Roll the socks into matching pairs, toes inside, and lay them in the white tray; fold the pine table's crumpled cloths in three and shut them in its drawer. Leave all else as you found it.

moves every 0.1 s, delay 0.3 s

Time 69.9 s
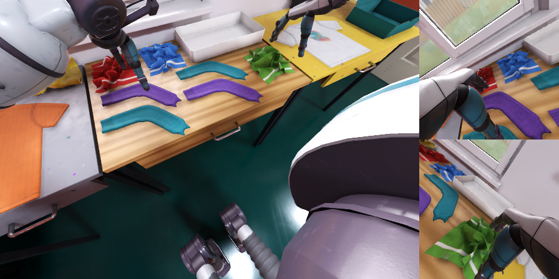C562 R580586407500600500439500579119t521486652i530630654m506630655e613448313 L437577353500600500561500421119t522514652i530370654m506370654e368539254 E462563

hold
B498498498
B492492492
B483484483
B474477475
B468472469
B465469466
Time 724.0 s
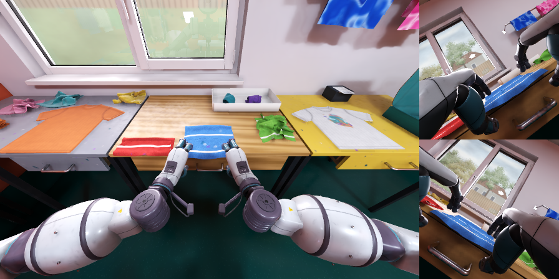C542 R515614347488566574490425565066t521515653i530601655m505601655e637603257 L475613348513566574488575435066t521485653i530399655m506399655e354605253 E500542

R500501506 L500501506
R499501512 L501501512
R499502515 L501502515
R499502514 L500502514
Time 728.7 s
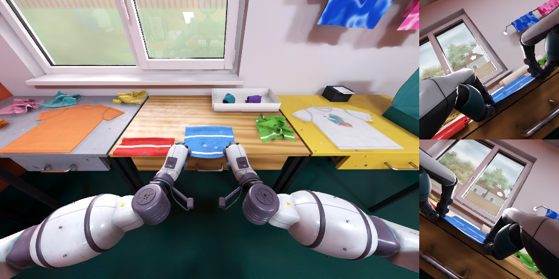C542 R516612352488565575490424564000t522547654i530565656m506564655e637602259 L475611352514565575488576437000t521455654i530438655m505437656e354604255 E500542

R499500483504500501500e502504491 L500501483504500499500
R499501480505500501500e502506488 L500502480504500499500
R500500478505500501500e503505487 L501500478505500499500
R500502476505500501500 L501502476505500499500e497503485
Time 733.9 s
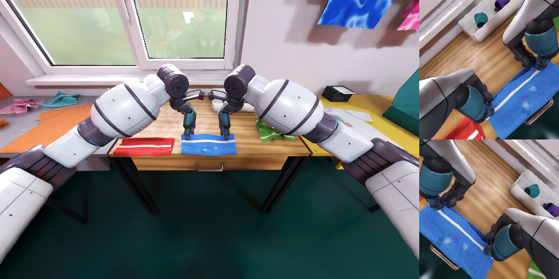C542 R515603373506593464485537592015t522540653i530576657m506576655e609574306 L475602373493593464483463409015t521461653i530426656m506425655e384578307 E500542

R501489509508500501500 L500489509508500499500t500501500e494494499
R501486508511500502500 L500486508511500498500m500499500
R501482506512500502500 L499482506512500498500
R500480504512500502500 L499480504512500498500
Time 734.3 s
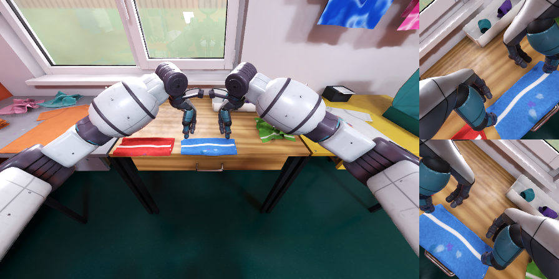C542 R516600376505596471485529594040t521528653i530588655m506588654e610573306 L475599377494596471482471406040t521473653i530412654m506412654e382577306 E500542

R501479504511500502500e511493495 L498479504511500498500
R502479504510500502500 L498479504510500498500
R503478503510500502500 L497478503510500498500
R503480501508500501500 L497480501508500499500
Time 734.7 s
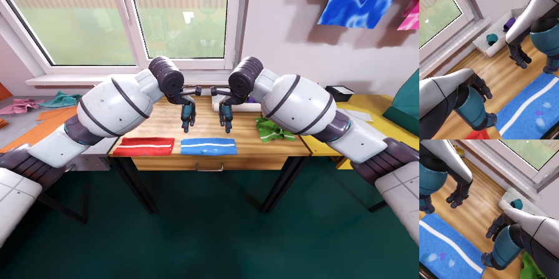C542 R516593379502599486484514598040t521527653i530588655m506588654e613572305 L475592380497599486482486403040t521472653i530412654m506412655e379575305 E500542

R503487500505500501500 L498487500505500499500
hold
hold
hold
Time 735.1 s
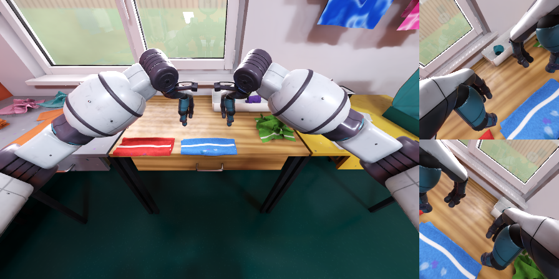C542 R517584381500600500484501599040t521527653i530588655m506588654e617570303 L474583381500600499481499402040t521472653i530412654m506412655e376574303 E500542

hold
hold
B500499500
B500496500
B500492500
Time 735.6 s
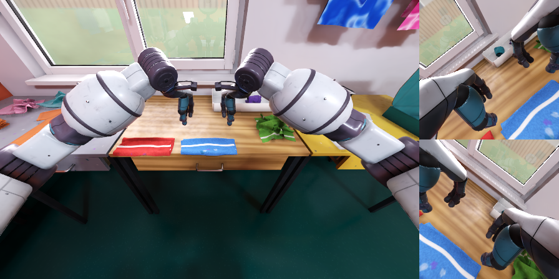C542 R517584381500600500484500599040t521527653i530588655m506588654e617570302 L474584381500600500481500402040t521472653i530412654m506412655e376574303 E500542

B500487500
B500483500
B500479500
B500475500
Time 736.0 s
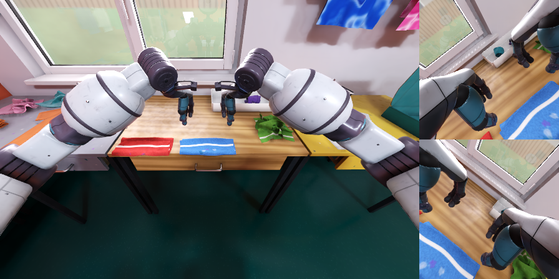C542 R517584381500600500484501599040t521527653i530588655m506588654e618570302 L474584381500600500481500402040t521472653i530412654m506412655e376574303 E500542

L500500500 B500472500
B500469500
B500467500
B500464500
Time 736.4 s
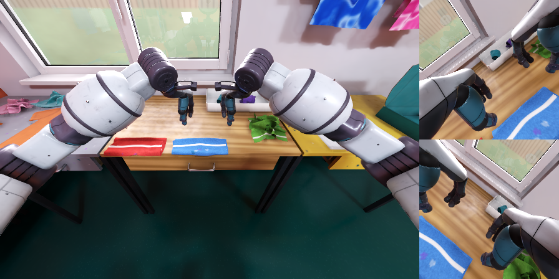C542 R517584381500600500484500599040t521527653i530588655m506588654e618570302 L474584381500600500481500402040t521472653i530412654m506412655e376574303 E500542

B500463501
B500461501
B500461500
B500460500
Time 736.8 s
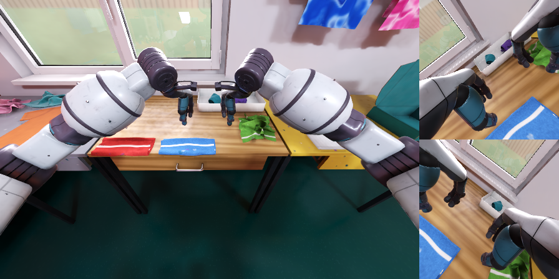C542 R517584381500600500484500599040t521527653i530588655m506588654e616570302 L474584381500600500481500402040t521472653i530412654m506412655e374574303 E500542

B500461500
B500461500
B500463500
B500465500
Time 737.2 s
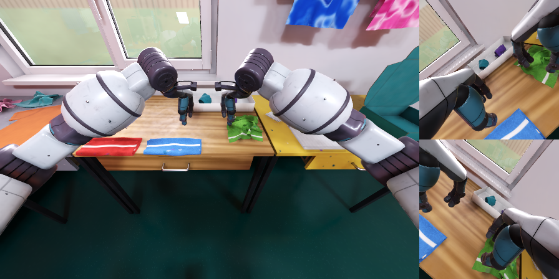C542 R517584381500600500484500599040t521527653i530588655m506588654e617570302 L474584381500600500481500402040t521472653i530412654m506412655e375574303 E500542

B500467500
B500469500
B500472500
B500476500
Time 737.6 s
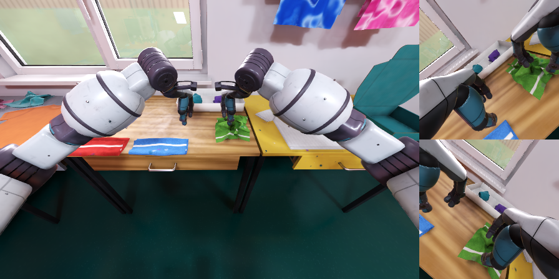C542 R517584381500600500484500599040t521527653i530588655m506588654e617570302 L474584381500600500481500402040t521472653i530412654m506412655e375574303 E500542

B500479500
B500483500
B500488500
B500492500
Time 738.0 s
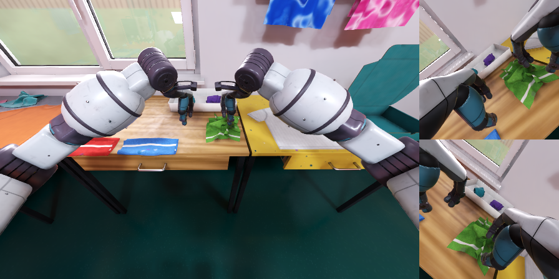C542 R517584381500600500484500599040t521527653i530588655m506588654e617570302 L474584381500600500481499402040t521472653i530412654m506412655e375574303 E500542

hold
hold
hold
R502502498499498500500t500498500i500503500m500502500 L509502498499501500500t500503500i500497500m500497500
